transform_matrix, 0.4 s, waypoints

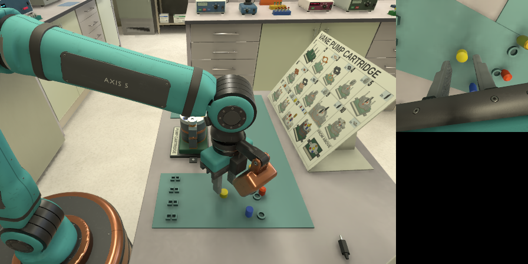R 665 -44 46, 0 0 -100, 79 61 0, 35. Camera 609 -406 496, -1 78 -63, 100 0 -1
matrix: -0.610 0.792 0.005 0.665 0.792 0.610 0.001 -0.044 -0.002 0.004 -1.000 0.046; gripper: 0.035

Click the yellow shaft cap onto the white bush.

matrix: -0.610 0.792 0.004 0.665 0.792 0.610 0.001 -0.044 -0.001 0.004 -1.000 0.016; gripper: 0.036
